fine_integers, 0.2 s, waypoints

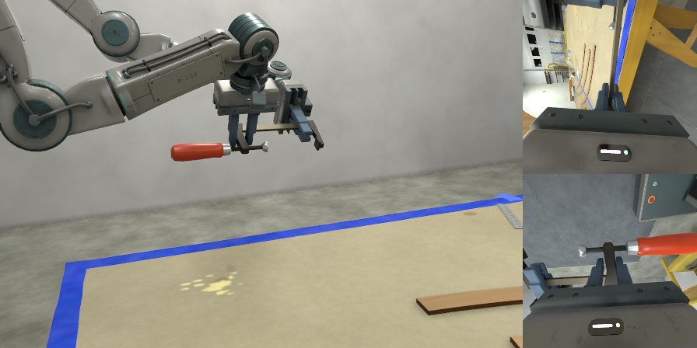R 513 -138 141, -1 46 -89, -100 4 3, 22. L 651 -138 135, -5 -88 -46, -2 46 -89, 5. Camera 224 -1053 330, 32 91 -26, 94 -35 -5
51315,-13771,14138,-19098,20081,4990,2191,65067,-13807,13496,-94,-26415,15977,530

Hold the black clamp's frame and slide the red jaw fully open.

51174,-13854,14328,-19104,19972,4923,34,65054,-13827,13468,-92,-26429,15994,4530
